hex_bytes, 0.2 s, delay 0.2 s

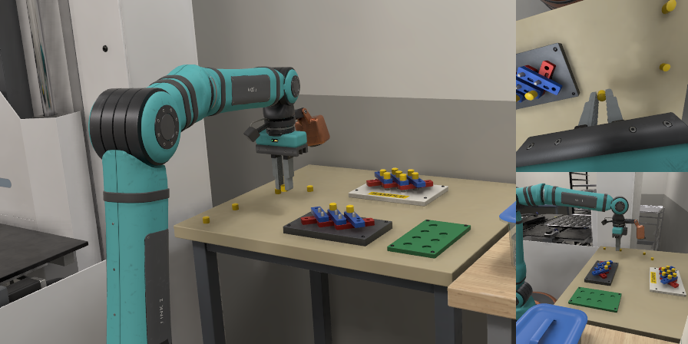R 21 472 1697, -1 100 0, -81 -1 59, 15. Camera 549, -2 25 97, 100 8 0

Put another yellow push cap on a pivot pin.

8A6627834800800800FFC
